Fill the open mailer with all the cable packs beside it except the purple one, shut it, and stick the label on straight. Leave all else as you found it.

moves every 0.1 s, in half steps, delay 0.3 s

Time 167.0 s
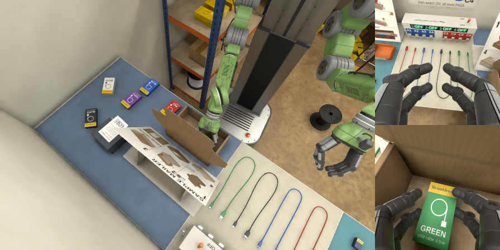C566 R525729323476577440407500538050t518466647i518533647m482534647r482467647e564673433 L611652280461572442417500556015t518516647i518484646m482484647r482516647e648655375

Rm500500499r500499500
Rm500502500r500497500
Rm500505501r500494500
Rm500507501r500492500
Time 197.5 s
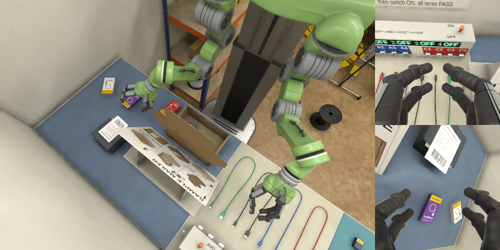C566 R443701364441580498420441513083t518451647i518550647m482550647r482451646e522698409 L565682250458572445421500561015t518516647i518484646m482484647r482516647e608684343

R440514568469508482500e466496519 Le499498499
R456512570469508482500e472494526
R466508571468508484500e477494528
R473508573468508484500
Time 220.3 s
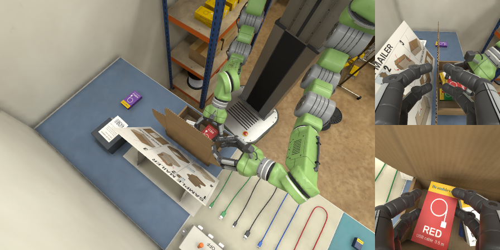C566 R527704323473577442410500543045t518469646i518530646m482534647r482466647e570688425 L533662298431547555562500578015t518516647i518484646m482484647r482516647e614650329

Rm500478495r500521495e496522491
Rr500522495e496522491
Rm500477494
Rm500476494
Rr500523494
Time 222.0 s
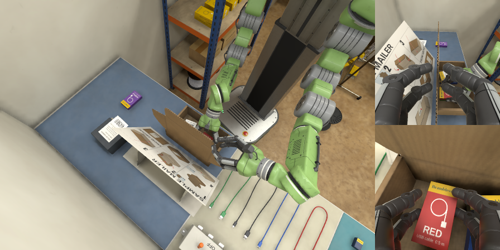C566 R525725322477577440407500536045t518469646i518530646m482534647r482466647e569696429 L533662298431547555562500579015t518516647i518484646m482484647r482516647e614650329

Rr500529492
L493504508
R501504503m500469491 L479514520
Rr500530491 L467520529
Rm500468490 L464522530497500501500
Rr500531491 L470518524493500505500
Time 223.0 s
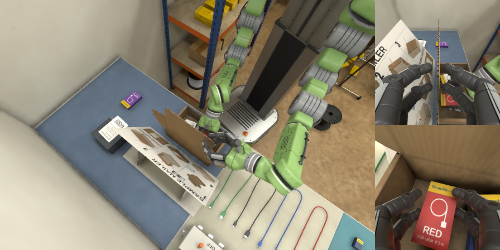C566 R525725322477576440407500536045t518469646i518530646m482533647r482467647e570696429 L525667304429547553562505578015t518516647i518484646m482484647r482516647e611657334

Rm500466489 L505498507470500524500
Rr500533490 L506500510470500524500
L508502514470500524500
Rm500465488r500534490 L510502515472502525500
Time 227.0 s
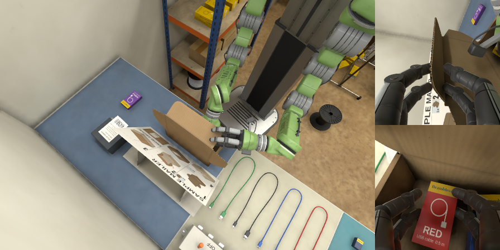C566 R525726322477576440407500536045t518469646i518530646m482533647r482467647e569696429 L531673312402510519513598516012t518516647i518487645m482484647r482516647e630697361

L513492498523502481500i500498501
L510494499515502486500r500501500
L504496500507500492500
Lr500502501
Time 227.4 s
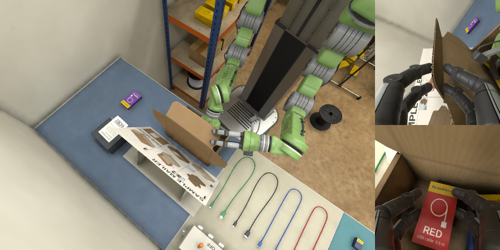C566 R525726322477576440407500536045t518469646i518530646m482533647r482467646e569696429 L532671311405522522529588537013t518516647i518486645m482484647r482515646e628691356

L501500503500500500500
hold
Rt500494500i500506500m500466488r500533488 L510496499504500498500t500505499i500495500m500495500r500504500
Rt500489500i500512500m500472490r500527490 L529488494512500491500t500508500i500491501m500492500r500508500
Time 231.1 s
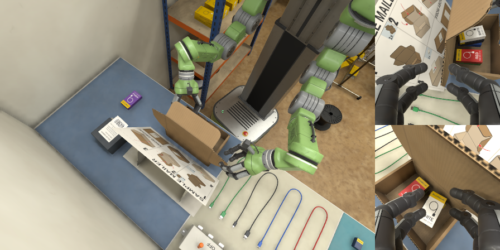C566 R505689343503574433402489484036t518473646i518526646m482526646r482474646e549683431 L543679290436576515546523586032t518524647i518476646m482476647r482524647e618666340

R431478509499466509500
R425486498499466509500
R423492490500468507500
R435494488499474506500
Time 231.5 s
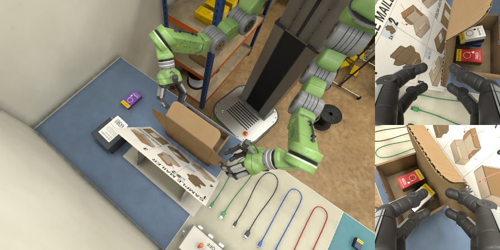C566 R489681349518575436412483456030t518477647i518523646m482523646r482477646e532667429 L542679290436576515546523586032t518524647i518476646m482476647r482524647e618666340

R452496491499480506500
R476498498499490506500
R495496501
hold
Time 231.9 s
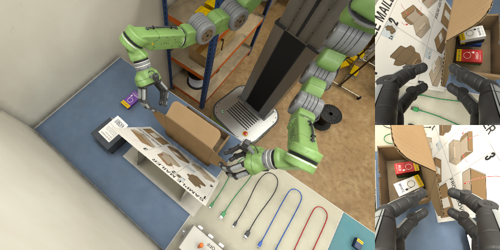C566 R476679347529575441424480438032t518476647i518524647m482524647r482476647e521652425 L542679290436576514546523586032t518524647i518476646m482476647r482524647e618667340

hold
hold
hold
R503500502
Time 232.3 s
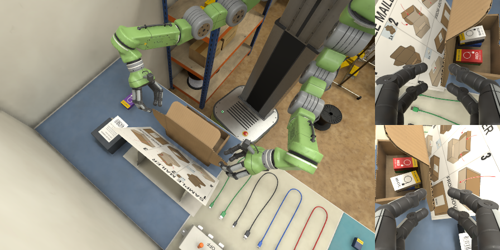C566 R472679347529576442427478435032t518476647i518524647m482524647r482476647e518646424 L543679290436576515546523586032t518524647i518476646m482476647r482524647e618666340

R505500503
hold
R505498503
hold
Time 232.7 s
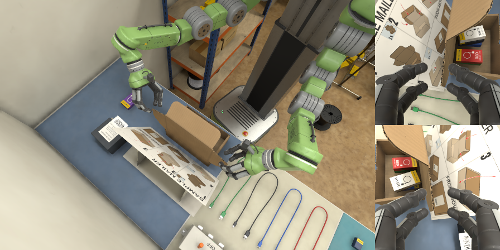C566 R472679346529576442427478435032t518476647i518524647m482524647r482476647e518647424 L542679290436576515547523586032t518524647i518476646m482476647r482524647e618666340

hold
R509508501t500505500i500495500m500495500r500505500 L496506507t500494500i500505500m500505500r500495500
R514514496 L493514512
R515518495t500505500i500495500m500495500r500506500 L490518513t500494500m500505500r500495500
R516518496t500505500i500495500m500495500r500506500 L490518513t500494500i500505500m500505500r500494500
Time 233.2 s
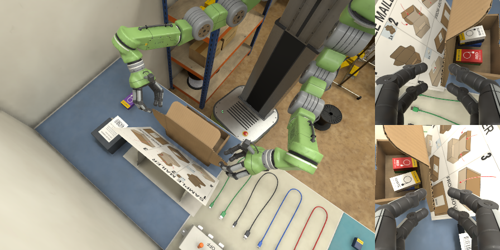C566 R472679346529576442427478435032t518476647i518524647m482524647r482476647e518648424 L542679290436576515546523586032t518524647i518476646m482476647r482524647e618667341

R516518496t500505500i500495500m500495500r500505500 L490518513t500494500i500505500m500505500r500495500
R515518495t500505500i500495500m500495500r500506500 L492518514t500494500m500505500r500494500
R515516495t500505500i500495500m500495500r500506500 L493518512t500494500i500505500m500505500r500494500
R515516495500502500500t500505500i500495500m500495500r500506500 L493514512500498500500t500494500i500505500m500505500r500494500
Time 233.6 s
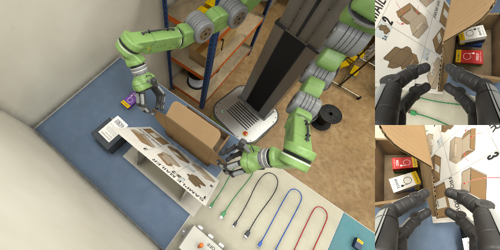C566 R475684344529576442427478435019t518483647i518518647m482518647r482483647e520652424 L540683293436576515547523586018t518516647i518482646m482482647r482518647e618670343

R512506500500508500500t500505500i500494500m500495500r500506500e509532501 L497506510502492501500t500494500i500505500m500505500r500494500e496502502
R510500506501516498500t500505500i500494500m500495500r500506500e514536508 L502502508503486499500t500494500i500505500m500506500r500494500e502514513
R508498509501520498500t500505500i500494500m500495500r500506500e516532509 L506500510503480499500t500498500i500505500m500503500r500494500
R508498509501520498500t500501500i500498499m500498499r500502499 L507498511503478499500t500498499i500501499m500503499r500498499
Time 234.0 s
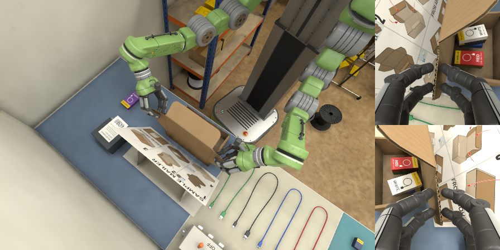C566 R477687343529576442427478436009t518488647i518513647m482513647r482489647e522655423 L538687295436576514546523586007t518510647i518487647m482487647r482512647e618672344

R511500509502526497500t500510495i500484492m500484492r500515492 L506498513504474498500t500488493i500515492m500517491r500485492
R514500508503532495500t500520488i500471482m500470481r500528482 L505498515504468498500t500478487i500528483m500531481r500473482
R516498509503534495500t500527482i500464474m500461473r500535474 L504498516505464499500t500471482i500536476m500539473r500466475
R517496510503536495500t500525483i500465475m500462474r500533476 L504498516505464499500t500473483r500468477
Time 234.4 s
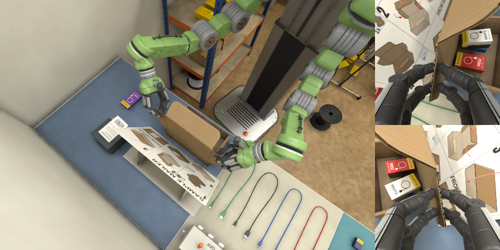C566 R479687344520576438417480448001t518492647i518509647m482511648r482494647e527665426 L539687296435576506532520593001t518507648i518490647m482489648r482506647e619676349

R517498510503538495500t500524484r500532477 L503498518505464499500r500469478
R517498507501538494500t500524485r500531478 L503498518505462499500
R516498504501536494500 L502498517505462499500
R517498503500536496500 L499498518506462501500
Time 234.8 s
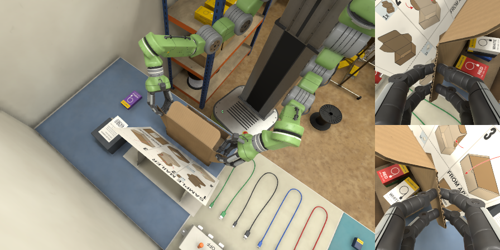C566 R482687346506577437406484471000t518494645i518507646m482509646r482497645e534673428 L540687299437577492507516598000t518505646i518492645m482490646r482503644e621680357

R518498501499538495500 L499498518506462501500
R518498501500538493500 L497498517506462501500
R519498499500536493500 L495498518505464503500
R519498499499536495500 L495500518505464503500
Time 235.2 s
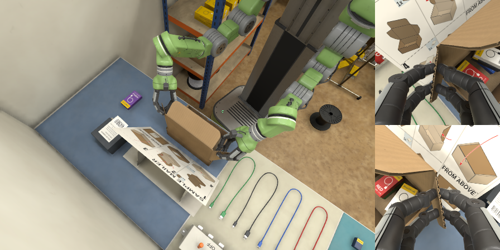C566 R484687346493578438401487495000t518494645i518507646m482509646r482497645e540677429 L540687302441578480483512598000t518505646i518492645m482491646r482503644e621681362

R518498497499538495500 L495498518505464503500
R518498497497538494500 L493498517505464503500
R521498496496536495500 L493500517504462505500
R520500498492536498500 L494502519500462507500r500470479
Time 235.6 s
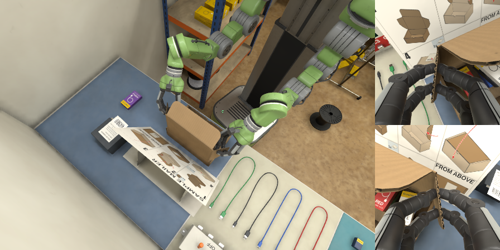C566 R487688346480578441403492522000t518494645i518507645m482509646r482497645e546680429 L539687305447578467456508589000t518505646i518492645m482491646r482503644e620682367

R522502501488534500500 L496502523496466511500
R527506506484532504500 L500506528494468515500
R528510511479528509500 L505512531487472518500
R531516518472522512500 L512518535483480522500
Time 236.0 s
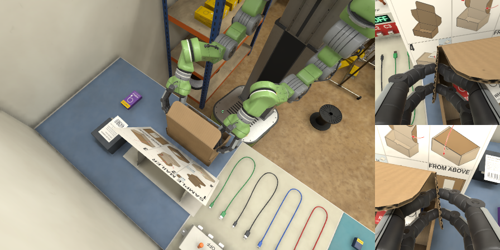C566 R491688346465577447415497552000t518494645i518506645m482509646r482497645e554684428 L538688308456577453430504571000t518505646i518492645m482491646r482503644e619683373

R536530530470512515500 L522530542479488525500
R541544542468506519500 L532544548476494526500
R543558550468500519500i500466477r500531478 L539558552474498525500
R541570549473498519500 L539570552475502523500
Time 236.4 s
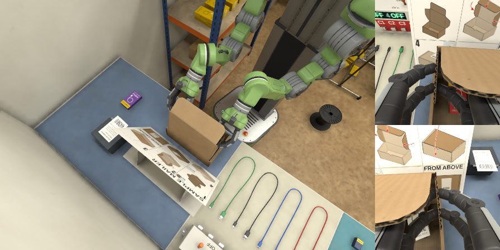C566 R496690349449565443426502567000t518494645i518506645m482509645r482496645e566696439 L540690314456565438418499557000t518504646i518492645m482491646r482503645e629692383

R533574542478498518500i500467479m500464475r500533478 L531574543478504518500i500534478r500468477
R524572530483498513500 L523570529483504513500
R514558520489498507500m500464474r500534476 L515558518491502508500
R509546512497498501500 L509544512497502501500
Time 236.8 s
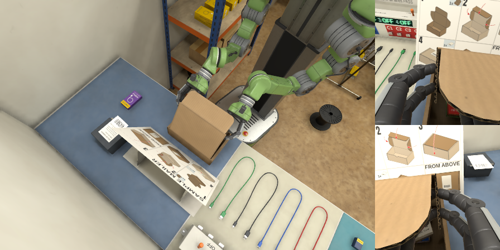C566 R504700358440541431426506567000t519494645i518506644m482508646r482495646e582708461 L547699324446541426418494557000t519504646i518492644m482492646r482504646e652702393

R503528506507498495500 L506526506507502492500
R501508503518498489500 L503508502512502486500
R499494502527498485500 L503494499519502479500
R497486501533496482500i500467479r500534474 L502484497525504473500i500534479m500537473r500467476e456488489
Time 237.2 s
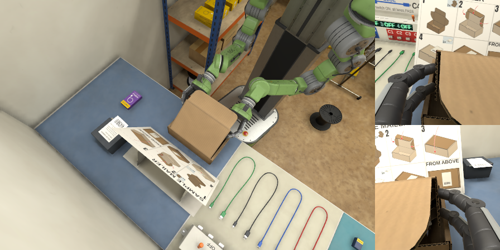C566 R507707362439529426425508566000t519494645i518506645m482508646r482495647e587710469 L550707328442529424419493558000t519504645i518492644m482492646r482505646e659704394

R495484497533496482500e458488441 L499482495526504471500e468492491
R493488496531496483500 L497486494522504473500e449484485
R497498498 L498496496515502481500
R499508502513498494500
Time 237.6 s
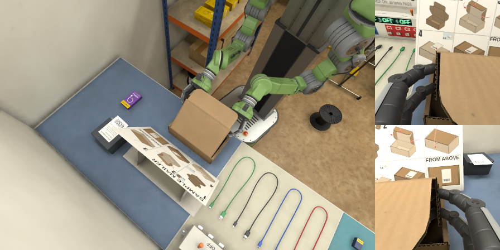C566 R507704362442541430424504565000t519494645i518506645m482508646r482495647e584708464 L550704327445541427419496559000t519504645i518492644m482492646r482505646e655703393

R501514503
hold
Rt500518490i500475486m500471482r500528482 Lt499481489i500527486m500530481r500473483
Rt500506497i500491496m500489495r500510495 L503512502t500493497i500510496m500511495r500490495
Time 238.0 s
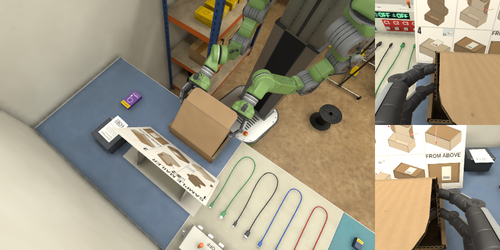C566 R506700361445551433423501564000t519494645i518506645m482508646r482495647e579706458 L550700326448551432420499560000t519504645i518492644m482492646r482505646e648701392

R502512504t500499500i500500501m500501500r500499500 L502512504t500501500i500500501m500499500r500501500
R502512504t500499500i500501500m500501500r500499500 L502510504t500501500i500499500m500499500
R501508503t500498500i500501500m500501499r500498499 L502508504t500502500i500499500m500499500r500502500
R501506503505500496500i500501499m500501499r500498499 Lt500502499i500499499m500499499r500502499
R504504505t500494500i500505500m500505499r500493499 L504502505t500507500i500495500m500496499r500507500
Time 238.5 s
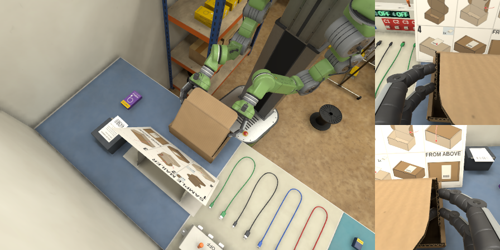C566 R506701362446552434423501564000t519492645i518508646m482510647r482493647e579706458 L550701327449552432420499560000t520506646i518490646m482489647r482506646e649701392

R511500513t499487501i500514501m500512500r500485500 L512496516t499511500i500488500m500491498r500512500
R520494525t499482501i500519501m500516500r500481500 L523492529t499510501i500488501m500490499
R525490537t500480501i500520501m500518500r500480500 L534490529503498499500i500493501m500494500
R518490545503504499500m500514500r500485500e517504523 L544490520504494498500t500503501i500500501m500499501
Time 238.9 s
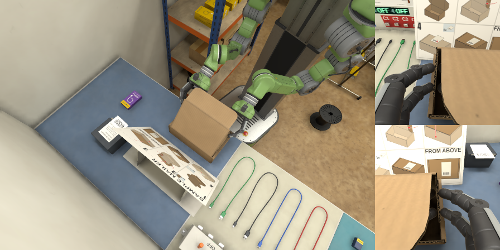C566 R507702363447554435423501564011t519486645i518513645m482515646r482488646e580706459 L551702328449554433420500560011t519512646i518485645m482485647r482511646e650701392

R481492549508516493500t500493500e497500498 L556494486508484493500i500503501
R443494548511524488500 L565492452515476490500
R420490544511524488500 L558480434515478490500
R414482534512518491500 L547462435509486492500
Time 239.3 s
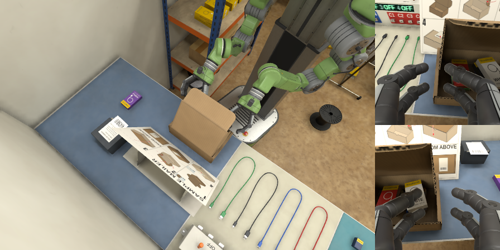C566 R509700373445557439426501568049t519467647i518532646m482532646r482468646e582707462 L561700331454557432417499556023t519519647i518479647m482480647r482519646e655700394

R427466502505496499500 L519432446501502498500
R442452472499476506500 L489408459495520501500
R451448456494468510500 L470404464492530502500
R453448453494466510500 L457410462493532500500
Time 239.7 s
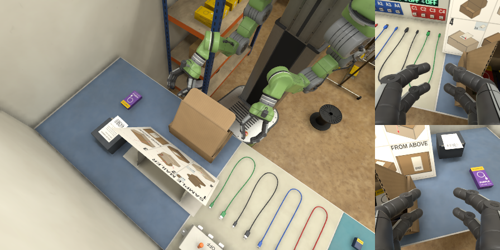C566 R492697378443564448433500574050t518467646i518533646m482534646r482467646e572702454 L570692317462564433413499548022t519519647i518481647m482481647r482519646e648696391

R461450452494464510500 L438434455498534496500
R472452452496462511500 L419460452502536492500
R486456455497462510500 L410486453506534490500
R501458459498464508500 L405504457507532488500e428460429
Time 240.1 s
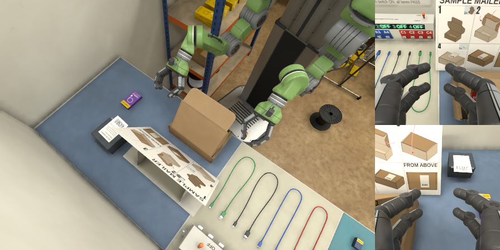C566 R482686368454559433416497555050t518467646i518533646m482534646r482467646e558696447 L560674309448562441426502568022t519519647i518481647m482481647r482519646e635688380

R514460460500464507500 L404516459508532486500e425462429
R524462463502464508500e464472475 L404524463508532486500e431454435
R533464463502464508500 L414538476508530486500e441464450
R539468465503464506500 L430554494508528486500e454480464
